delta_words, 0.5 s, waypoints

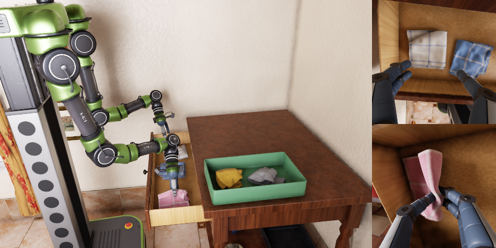R -99 857 1038, 2 97 -26, -8 26 96, 0, tips 0 -2 145, 12 11 147, -12 11 146. L -158 780 1466, 21 98 2, 8 0 -100, 90, tips 0 54 146, 12 -53 147, -12 -52 147. Base. Camera 1542, -2 43 90, 100 5 0

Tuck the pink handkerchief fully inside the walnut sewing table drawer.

R left 2 down 19 away 33 tipnear 4t500507497i500493498m500495498 L right 0 open 1t500500500i500500500m500500500
